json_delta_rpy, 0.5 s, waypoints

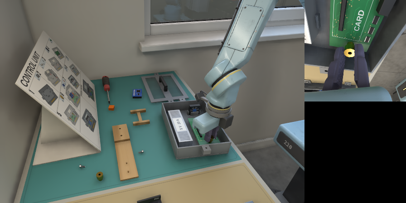R 436 -103 48, 0 1 -100, -94 -34 0, 16. Base. Camera 739 308 495, -21 -80 -57, -97 25 1

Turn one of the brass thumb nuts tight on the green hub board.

{"arm": {"position": {"x": 2.8, "y": 10.2, "z": -1.1}, "rotation": {"roll": -0.2, "pitch": -0.1, "yaw": -66.2}, "grip": 0.00}, "base": {"forward": 0.0, "left": 0.2, "turn_left": 0.0}}
